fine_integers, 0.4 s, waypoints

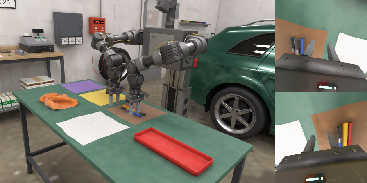R 472 -76 860, 0 -1 -100, -100 0 0, 41. L 476 125 866, 0 1 -100, 100 0 0, 42. Base. Camera 1303 981 1389, -67 -68 -31, -72 69 5
47216,-7551,86038,22180,-22234,95,4141,47609,12542,86559,-22166,-22158,-25,4243,0,0,0

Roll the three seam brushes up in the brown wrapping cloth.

47041,-7416,82201,22182,-22223,75,4141,47067,9924,82741,-22177,-22174,-9,4243,2,0,-3
